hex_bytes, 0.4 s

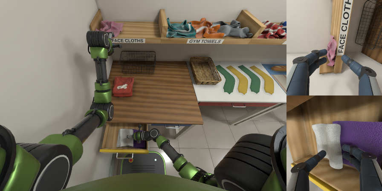R -88 922 187, -48 87 9, 87 48 4, 41, tips 0 -29 145, 12 28 147, -12 29 147. L -201 400 679, 2 23 97, 0 97 -23, 36, tips 0 27 145, 12 -26 146, -12 -26 146. Base. Head 0 57. Camera 1639, 0 84 54, 100 0 0

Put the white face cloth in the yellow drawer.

8206A87285C980880DADC800800800800800800800800800800800800800800800B5E800800800800800800800800800800800800800800
